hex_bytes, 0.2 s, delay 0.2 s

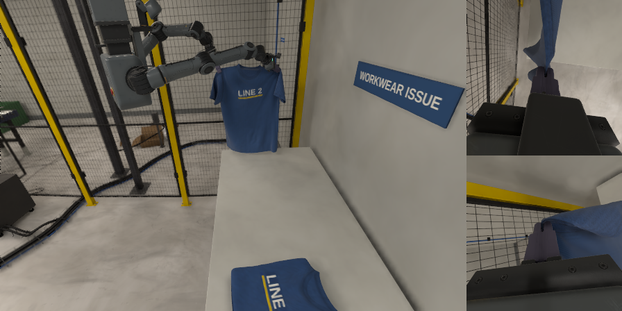R 286 253 1574, 64 56 52, -5 71 -71, 3. L -106 246 1603, 34 94 -2, -6 0 -100, 3. Base. Camera 1713, -2 49 87, 100 5 0

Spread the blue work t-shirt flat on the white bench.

800800800800800800FFF800800800800800800FEF8007FF800
